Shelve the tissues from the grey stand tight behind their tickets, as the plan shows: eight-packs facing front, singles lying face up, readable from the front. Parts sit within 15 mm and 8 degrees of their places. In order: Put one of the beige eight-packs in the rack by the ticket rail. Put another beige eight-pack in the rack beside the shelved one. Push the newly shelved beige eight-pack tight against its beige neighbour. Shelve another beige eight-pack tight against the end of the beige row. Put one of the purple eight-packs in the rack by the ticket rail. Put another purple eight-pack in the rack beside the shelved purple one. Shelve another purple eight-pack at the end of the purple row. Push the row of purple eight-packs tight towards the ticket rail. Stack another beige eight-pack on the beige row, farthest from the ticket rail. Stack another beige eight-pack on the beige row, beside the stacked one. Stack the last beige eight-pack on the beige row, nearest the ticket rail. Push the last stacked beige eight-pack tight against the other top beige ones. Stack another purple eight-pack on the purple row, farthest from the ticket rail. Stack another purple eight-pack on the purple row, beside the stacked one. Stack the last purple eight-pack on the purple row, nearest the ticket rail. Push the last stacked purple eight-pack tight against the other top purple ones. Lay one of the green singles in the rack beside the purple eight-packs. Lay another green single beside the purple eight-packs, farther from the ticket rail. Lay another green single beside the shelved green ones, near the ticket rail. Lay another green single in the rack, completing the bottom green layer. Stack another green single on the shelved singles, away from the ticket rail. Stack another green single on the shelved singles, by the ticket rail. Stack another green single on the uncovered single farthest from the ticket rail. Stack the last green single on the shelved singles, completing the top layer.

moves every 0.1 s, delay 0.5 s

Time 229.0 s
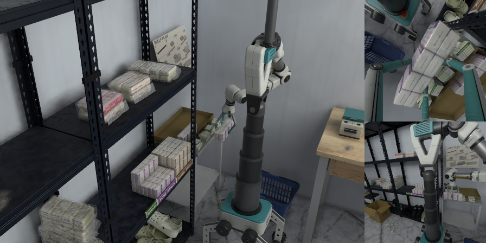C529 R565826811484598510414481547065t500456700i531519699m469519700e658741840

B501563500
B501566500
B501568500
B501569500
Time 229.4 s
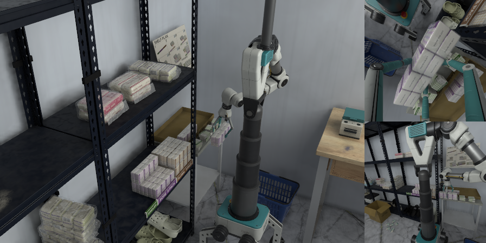C529 R557826797484598510414481547065t500456700i531519699m469519700e650743827

B501567500
B501564500
B501560500
B501554500
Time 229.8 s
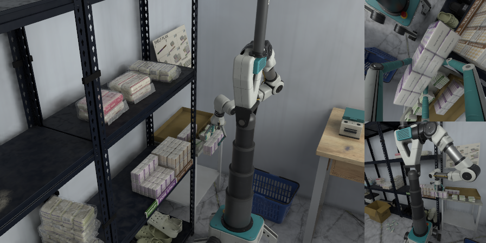C529 R545826775484598510414481547065t500456700i531519699m469519700e637742804

B501546500
B500537500
B500528500
B500517500
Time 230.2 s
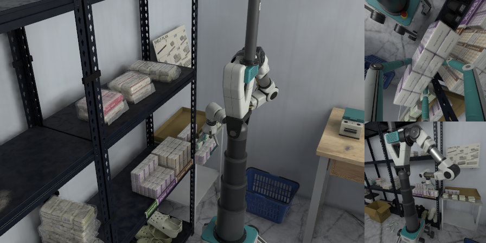C529 R530826747484598510414481547065t500456700i531519699m469519700e624742779

B501507500
hold
hold
hold
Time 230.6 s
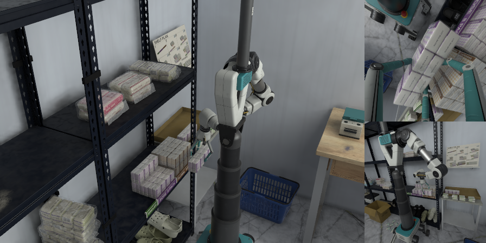C529 R521826732484598511414481547065t500456700i531519699m469519700e615741762

hold
hold
hold
hold
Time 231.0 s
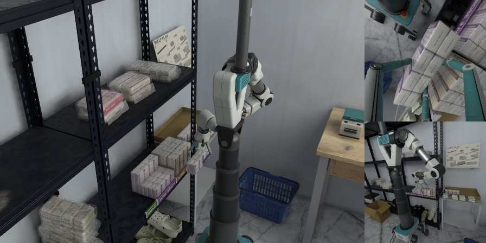C529 R519826729484598510414481547065t500456700i531519699m469519700e613741758

hold
hold
R493499484
R485499467
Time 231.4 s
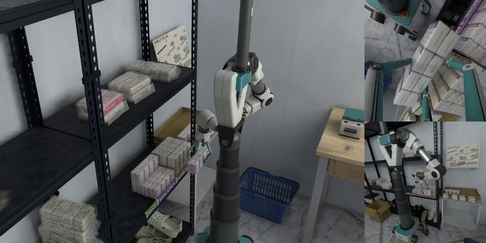C529 R519826729484598510414481547065t500456700i531519699m469519700e612741758

R475499447
R467499436
R459498431e455541449
R452499432e447538448
R443499441e440532452
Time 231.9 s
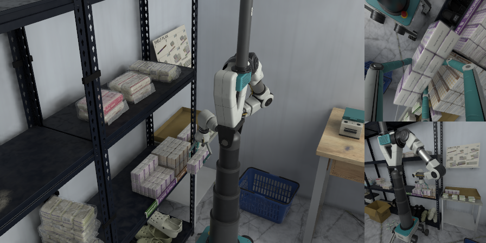C529 R519826728484598510414481547065t500456700i531519699m469519700e612742757

R434500453e434525458
R426500472e431516469
R421500490500500501500e430508480
R420500509e434501491
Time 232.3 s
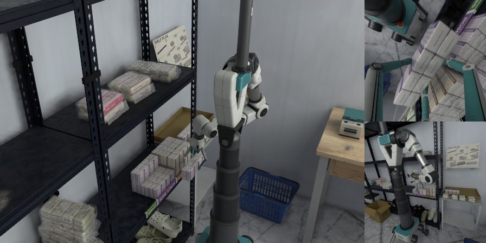C529 R512827714484598510414481547065t500456700i531519699m469519700e602754743

R424501521e439496499
R436502525e450494503
R451505524e463493505
R471510518e479495506
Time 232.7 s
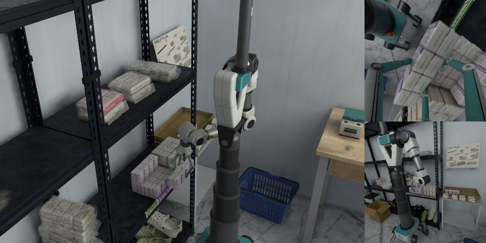C529 R494827696484598511414481547065t500456700i531519699m469519700e581763729

R486513514
R496511508
hold
hold
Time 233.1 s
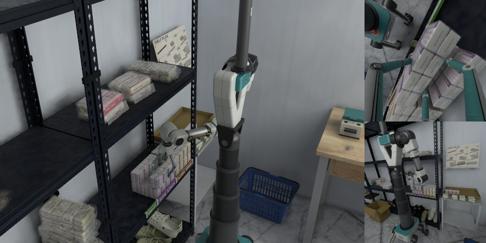C529 R467828700484598511414481547065t500456700i531519699m469519700e561763727

hold
hold
Rt500482499i507504500m490506500
Rt500475499i510506500m485509500
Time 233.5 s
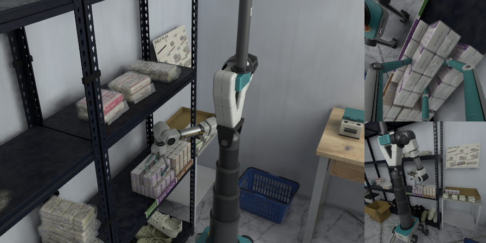C529 R459832705484598511414481547065t500456700i531519699m469519700e556762729

Rt500473499i513508500m481512499
Rt500494500i503503500m495503500
Rt500511500i497498500m505496500
R500500499t500515500i495497500m509494500
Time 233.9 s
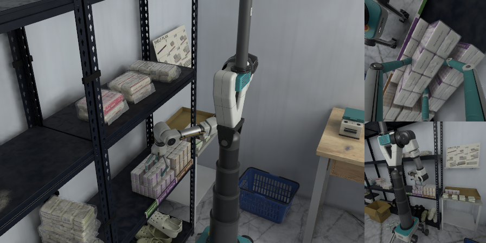C529 R459832706483598510414480547065t500456700i532518699m469519699e557762729

Ri496498500
Rt500504500i498499500
hold
hold
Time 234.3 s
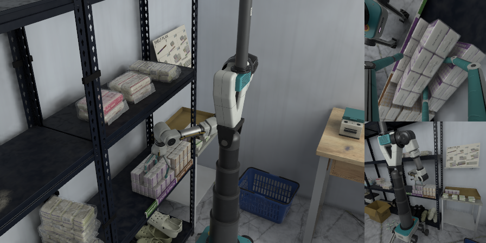C529 R459832706484598511414481547100t500433700i542524699m454527699e557762729

hold
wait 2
R500498498
hold
hold
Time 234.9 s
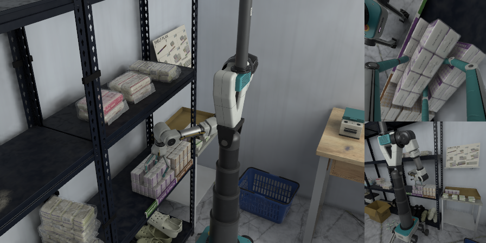C529 R459832706484598511414481547082t500446700i537522699m461523699e557762729

R500499498
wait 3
R501492499501500502500
R502485499502500505500
R503480499503500507500
R504478499504499508500
R503477499504499509500
R503478500504499509500
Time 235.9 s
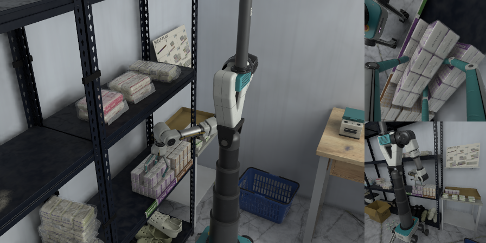C529 R459832706484598511414480547082t500446700i537522699m461523699e556762729

R502484499
R500490499
R493496502
R486498506
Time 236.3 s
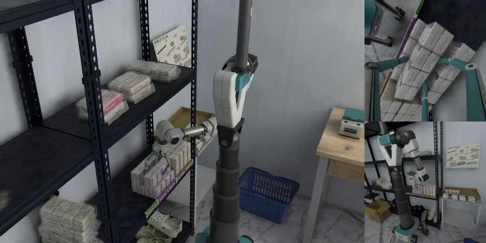C529 R459826706477596513415473546082t500446700i537522699m461523699e560762730

R481499510
R479499510
R484498507
R491497503
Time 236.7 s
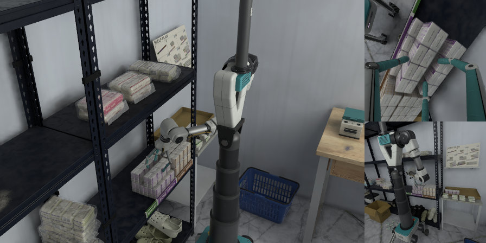C529 R459822706470594516417466544082t500446700i537522699m461523699e563763731

R498490500e497498505
R503484498
R505479497
R506478496
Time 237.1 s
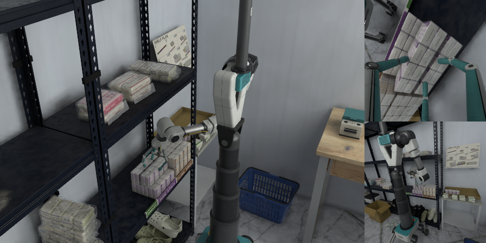C529 R454822709470594516417466544082t500446700i537522699m461523699e560762731

R504483497
hold
hold
hold
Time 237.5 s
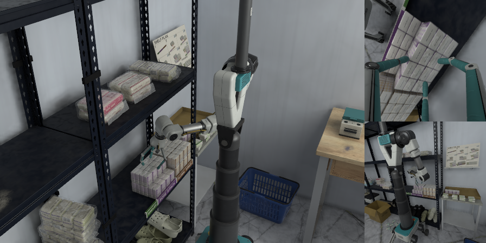C529 R453819710470594516417466544082t500446700i537522699m461523699e558761732

hold
R516501491500500499500
R532503482499500497500
R551505472497500494500e530506494
